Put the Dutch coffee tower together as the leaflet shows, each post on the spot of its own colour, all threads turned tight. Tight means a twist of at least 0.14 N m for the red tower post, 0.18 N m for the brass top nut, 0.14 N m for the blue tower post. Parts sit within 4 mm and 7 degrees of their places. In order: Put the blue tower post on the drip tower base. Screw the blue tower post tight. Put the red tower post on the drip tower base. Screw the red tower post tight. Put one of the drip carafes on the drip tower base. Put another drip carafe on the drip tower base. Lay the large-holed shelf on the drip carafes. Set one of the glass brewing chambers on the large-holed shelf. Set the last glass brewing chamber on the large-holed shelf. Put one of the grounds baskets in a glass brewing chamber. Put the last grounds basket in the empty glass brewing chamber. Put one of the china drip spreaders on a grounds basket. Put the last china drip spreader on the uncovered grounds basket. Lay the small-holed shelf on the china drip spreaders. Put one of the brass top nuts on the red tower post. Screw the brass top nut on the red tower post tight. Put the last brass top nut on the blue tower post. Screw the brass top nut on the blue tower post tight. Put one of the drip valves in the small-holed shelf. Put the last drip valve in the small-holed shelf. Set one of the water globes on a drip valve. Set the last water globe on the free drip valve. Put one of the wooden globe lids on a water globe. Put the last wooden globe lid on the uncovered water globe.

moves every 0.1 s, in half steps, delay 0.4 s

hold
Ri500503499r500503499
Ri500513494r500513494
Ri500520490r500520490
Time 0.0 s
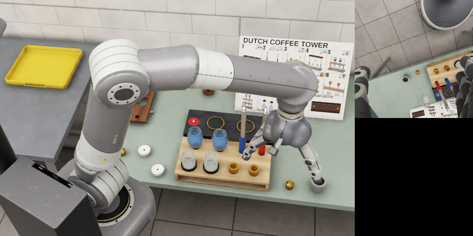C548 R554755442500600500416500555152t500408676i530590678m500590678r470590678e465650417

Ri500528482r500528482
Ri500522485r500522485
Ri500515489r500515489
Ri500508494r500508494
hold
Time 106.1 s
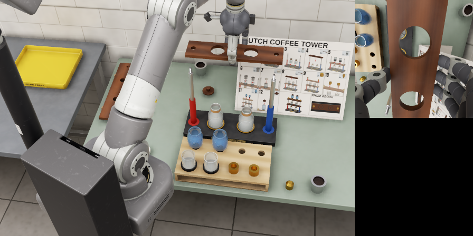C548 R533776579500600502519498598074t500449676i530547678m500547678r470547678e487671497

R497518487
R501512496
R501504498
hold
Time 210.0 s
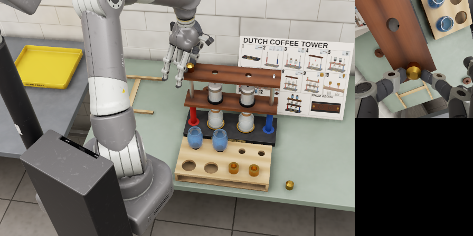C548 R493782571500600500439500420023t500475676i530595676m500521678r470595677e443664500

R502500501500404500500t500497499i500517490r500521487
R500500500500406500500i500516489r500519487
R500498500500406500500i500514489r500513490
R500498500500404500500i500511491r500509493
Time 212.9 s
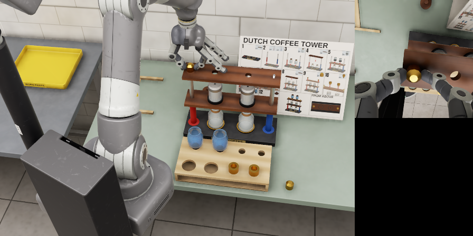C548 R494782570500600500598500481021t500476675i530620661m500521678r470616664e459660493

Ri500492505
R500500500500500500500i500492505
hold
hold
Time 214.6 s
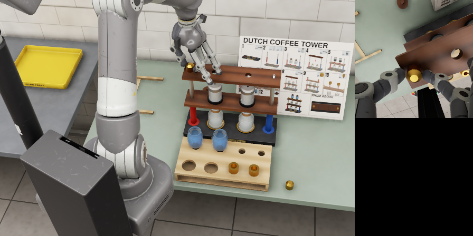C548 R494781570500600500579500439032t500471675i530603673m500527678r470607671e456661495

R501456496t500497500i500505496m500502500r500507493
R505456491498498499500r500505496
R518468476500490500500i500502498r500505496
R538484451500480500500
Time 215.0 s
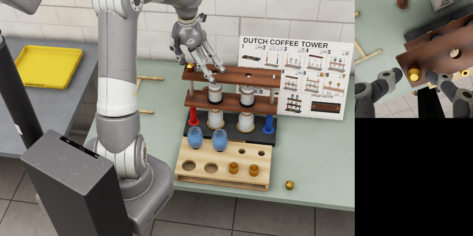C548 R494780570500600500579500439042t500467676i530620661m500532678r470619662e456660494

R557506425500470500500r500502498
R570524410500462500500i500503497
R574542408500460500500r500502498
R574556411500460500500
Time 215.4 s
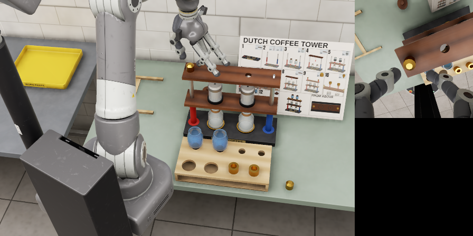C548 R496772566500600500582500443045t500464676i530622659m500533678r470624658e456657489

R576564415498456499500
R578568422498452499500
R580570426498448499500
R582572430500442500500i500504496
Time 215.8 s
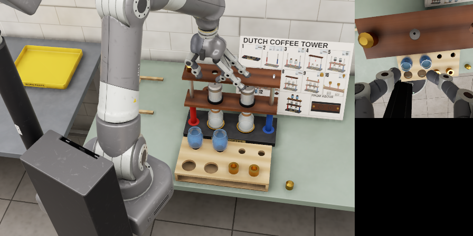C548 R511778547500600501595500469045t500464676i530622659m500533678r470623659e462654481

R583572431500438500500
R585572433501436498500
R585572435501434498500
R584574437501432498500
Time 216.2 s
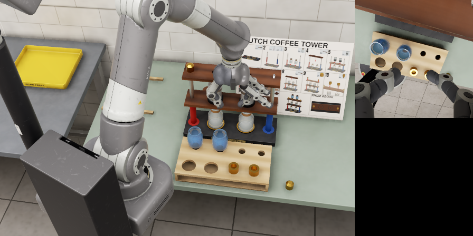C548 R529794530500600500600500507045t500464676i530622659m500533678r470623659e472657482

R585576438500432497500
R585574438500432497500
R585574438500434500500
R584574437500434500500
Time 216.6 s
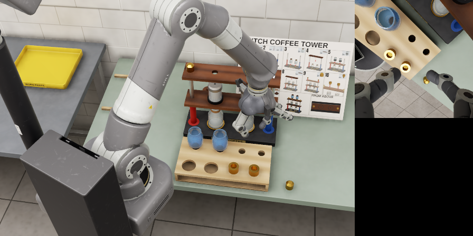C548 R547810515499600500584501554045t500464676i530622659m500533678r470623659e491664482

R573574446501442498500
R554570459503456497500
R530560476500474497500
R512550492500490497500
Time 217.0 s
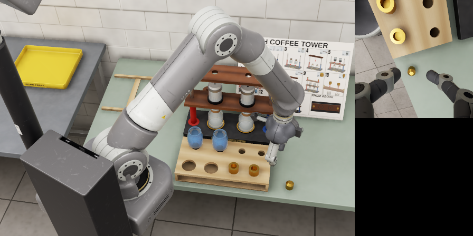C548 R566827501499600499546501589045t500464676i530622659m500533678r470623659e512676476

R502532501
R499512502
hold
hold
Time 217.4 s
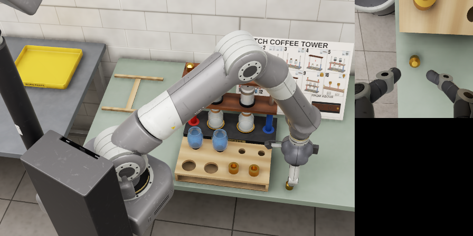C548 R576842493499600500519500598045t500464676i530622659m500533678r470623659e526689470

hold
hold
R499522502t500505500i500503498m500495500r500502498
R497544503
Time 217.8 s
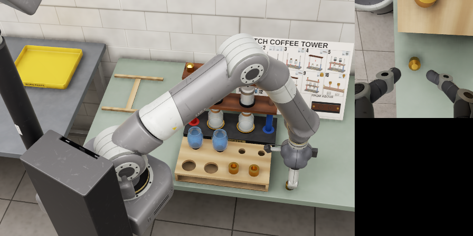C548 R576845493500600500519500598045t500464676i530622659m500533678r470623659e528692470

R499552502t500505500m500495500
R500546500t500505500m500495500
R500526500t500505500m500495500
R500508500500498500500t500505500m500495500
Rt500505500m500495500
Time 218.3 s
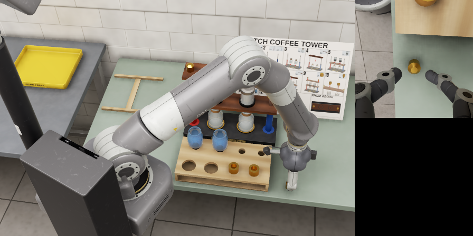C548 R576849494500600500519500598040t500467676i530623658m500530678r470622659e530696471

R498500499500500500500t500505500m500495500
Rt500505500m500499500
Rt500502499i500499501m500496498
Rt500505498i500494505m500490497r500499500
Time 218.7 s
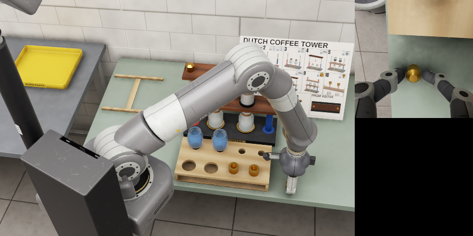C548 R576856494500600500518500598029t500472676i530625657m500525678r470622660e532701473

Rt500508496i500493506m500484494r500495504
R500496500i500492506r500492506
R500480500t500510497i500492506m500485495r500493505
R500458503500498500500t500509497i500492506r500496503
R496430515500482500500i500492505r500499501
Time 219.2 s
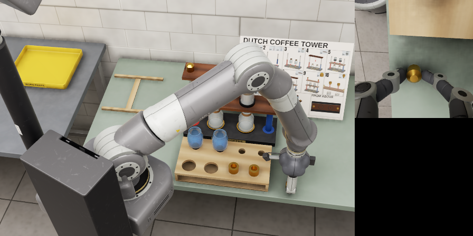C548 R576856494500600500518500598024t500475676i530623658m500523678r470621660e532701472

R493408528500460500500i500492505
R487396544500438500500i500492505r500501499
R485394555500424500500i500492505
R483396561499418502500i500492505
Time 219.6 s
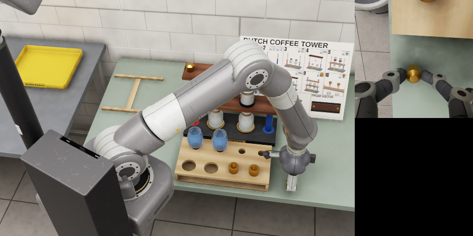C548 R576851494500600500518500598022t500476675i530614665m500522678r470608671e530697472

R483396564499416502500i500491504r500497502
R485396565499416502500r500495503
R483396567499418502500
R485398568502420501500
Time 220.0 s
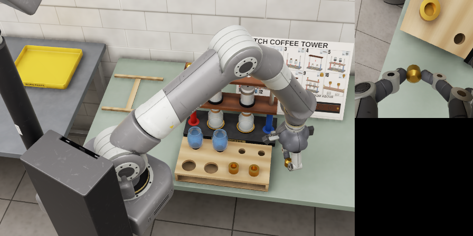C548 R573830503501600500475500597022t500476675i530604671m500521678r470608670e522683468

R485398568502420501500
R485400571500424500500i500499501r500498501
R486406577500430500500
R488414586499436502500
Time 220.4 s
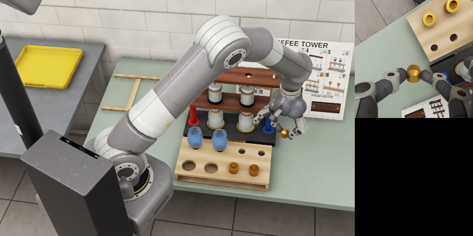C548 R570807517500600500422501562022t500476675i530595676m500521678r470604672e515674465

R493420590499444502500
R494436589500456500500r500498501
R493452580500464500500
R495478559500476500500
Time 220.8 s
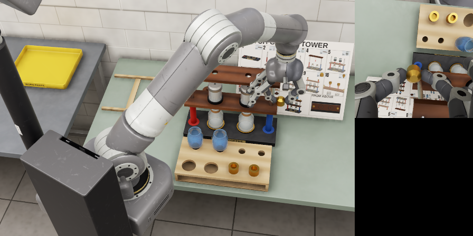C548 R567785533500600500400500509022t500476675i530595676m500522678r470602673e510670465

R499500536501488498500
R501522514501494498500
R499528504
R498522499
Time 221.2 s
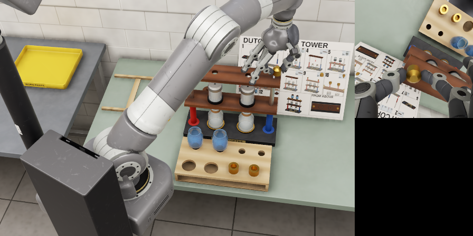C548 R565770552500600499404500473022t500476675i530594676m500521678r470601674e511674474

hold
hold
hold
hold
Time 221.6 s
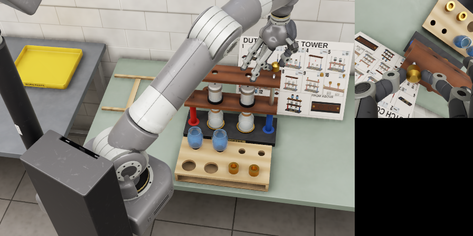C548 R565774556500600500406500467022t500476675i530594676m500521678r470600674e512677477

hold
R500510500
R499520502
R499522502
R500518500
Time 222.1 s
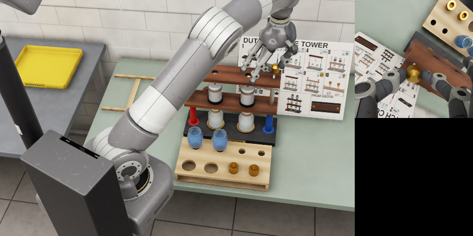C548 R565775556500600500406500467022t500476675i530594676m500521678r470600674e513677477

R500514500
R500512500
hold
R500502500
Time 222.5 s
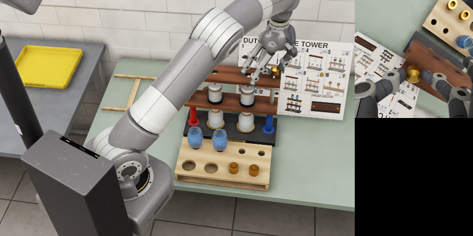C548 R565778557500600500406500467022t500476675i530594676m500521678r470600674e513678478

hold
R500500500
R500500500500502500500
R500500500500512500500
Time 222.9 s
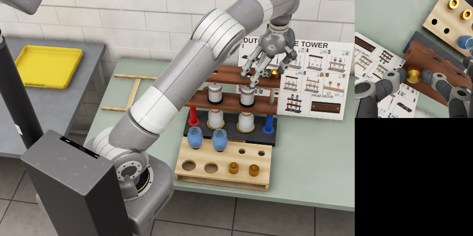C548 R565781557500600500406500467022t500476675i530594676m500521678r470600674e514679478

R500500500500528500500
R500500500500558500500
R500500500500588500500
R500500500500600500500
R500500500500602500500
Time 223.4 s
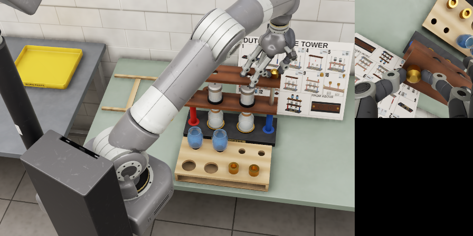C548 R565781557500600500404500471022t500476675i530594676m500521678r470600674e514679478

R500500500500602500500
R498500499500602500500
R498500499500600500500
R498500499500602500500
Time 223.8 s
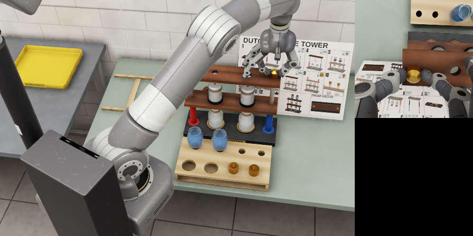C548 R565781557500600500404500529022t500476675i530594676m500521678r470600674e511678481

R500500500498602499500
R500500500498602499500
R498498499500604500500
R498498499500604500500
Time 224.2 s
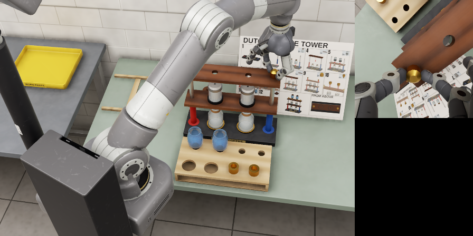C548 R565781556500600500452500588022t500476675i530594676m500521678r470600674e507677484

R499500502500606500500e486498514
R499498502500606500500
R498498499500606500500
R497500500500606500500
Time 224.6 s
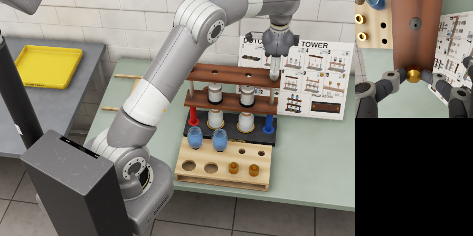C548 R565781556500600500529500596022t500476675i530594676m500521678r470600674e503676488

R499498502500606500500
R499498502500606500500
R499498502500608500500
R499498502500608500500
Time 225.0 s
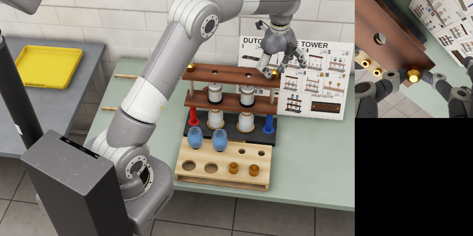C548 R565781556500600500590500544022t500475675i530594676m500521678r470600674e499675492

R499498502500606500500
R499498502500606500500
R499498502500606500500
R499498502500606500500
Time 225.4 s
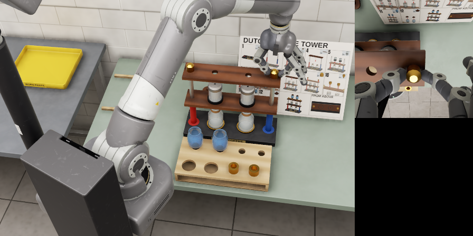C548 R565781556500600500593500464022t500476675i530594676m500522678r470600674e495676497

R499498502500606500500
R500498500500608500500
R500498500500606500500
R500498500500606500500e481512520
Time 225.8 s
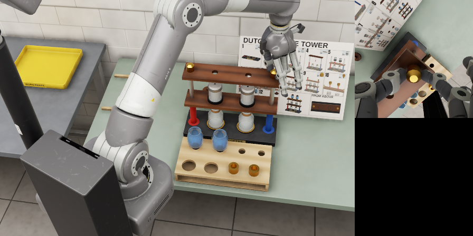C548 R565781556500600500537500407023t500476675i530594676m500522678r470600674e490677502

R500498500498606499500
R500498500498608499500
R499498502500582500500
R500498500500538500500
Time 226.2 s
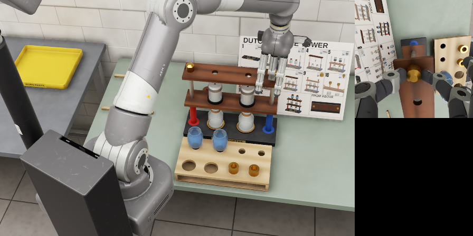C548 R565781556499600500457500410022t500476675i530594676m500522678r470600674e485679507

R500498500
hold
hold
Rt500504499m500492498
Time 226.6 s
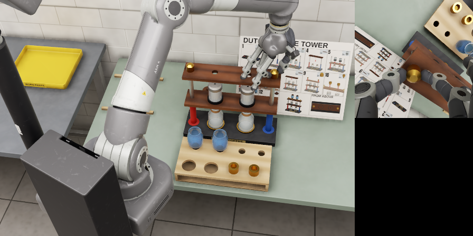C548 R565781557500600500407500463022t500475675i530594676m500521678r470600674e481683512

R500498500501496498500t500501500m500499500
R500498500501482498500t500498500m500501500
R500498500500464500500t500497500m500503500
R500500500499436502500t500496500m500504500
R501500498500410500500t500496500
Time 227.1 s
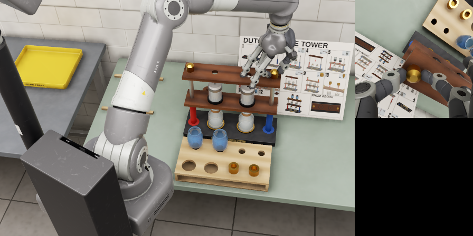C548 R565781556500600500406500467023t500475675i530594676m500522678r470600674e481683513

R501500498500400500500t500498500i500509496m500504500r500507496
R498500499500398500500t500498500i500519490r500514491
R500500500500396500500i500523486r500519487
R500500500500396500500i500519487r500516488
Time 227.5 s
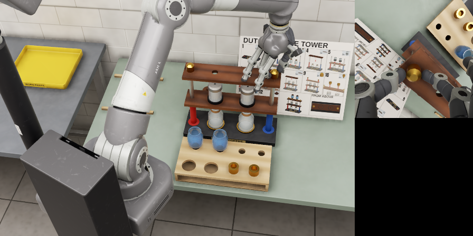C548 R565781557500600500419500441028t500473676i530594676m500525678r470600674e483682511

R500500500502398501500r500512491
R500498500502398501500i500508493r500507494
R500500500500398500500
R498500499500398500500
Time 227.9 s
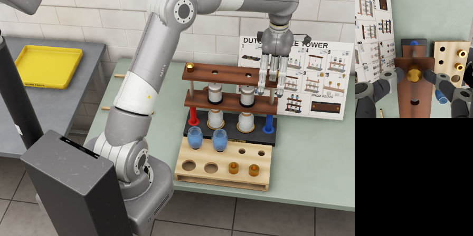C548 R565781556500600500485500401035t500470676i530610668m500528678r470612667e487678505

R500500500500398500500i500502498r500501499
R501498498500396500500e525494474
R500500500500398500500
R500500500500398500500
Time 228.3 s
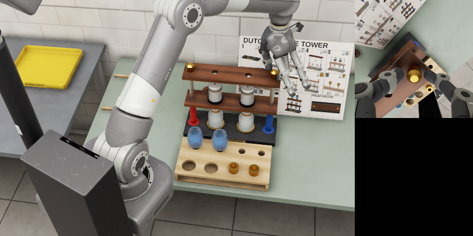C548 R565781557500600500560500420035t500470676i530622659m500529678r470623658e492677500

R498500499499398502500
R498500499499398502500
R501500498500398500500
R501500498500396500500
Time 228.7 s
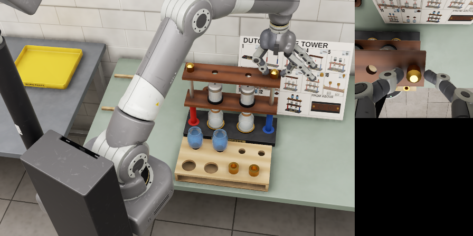C548 R565781557501600500599499487035t500470676i530624657m500529678r470624657e496675495

R500500500500398500500
R500500500500398500500
R500500500499396502500
R500500500499396502500
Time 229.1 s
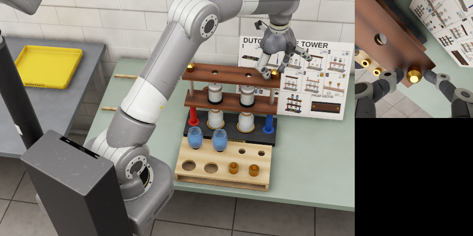C548 R565781556500600500579500562035t500470676i530624657m500529678r470624657e500675491

R500502500500398500500
R500500500500406500500
R500498500500442500500
R500500500500480500500
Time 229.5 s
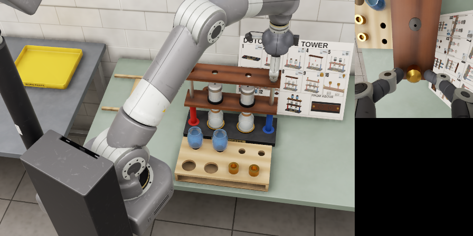C548 R565781556500600500511500599035t500470676i530624657m500529678r470624657e504676487

hold
hold
hold
hold
